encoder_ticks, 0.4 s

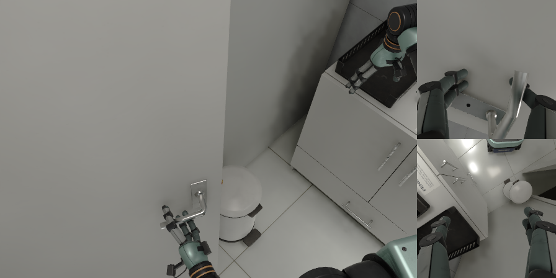R joints 54 0 56 0 -110 -90, 657 -237 1043, 0 0 -100, 0 100 0, 126, tips 0 -75 146, 12 74 147, -12 74 147. L joints -41 32 109 -105 -31 -20, 419 414 972, 98 20 -5, -4 40 91, 73, tips 0 50 145, 12 -41 147, -12 -41 147. Torso joints 812. Camera 34 414 1931, 52 -12 -84, -24 -97 -1
2666,2047,2682,2047,796,1023,126,0,-75,146,12,74,147,-12,74,147,1580,2412,3293,850,1699,1824,73,0,50,145,12,-41,147,-12,-41,147,812

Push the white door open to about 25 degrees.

2665,2048,2682,2048,798,1024,126,0,-75,146,12,74,147,-12,74,147,1546,2470,3356,968,1623,1546,80,0,50,145,12,-46,146,-12,-46,146,812
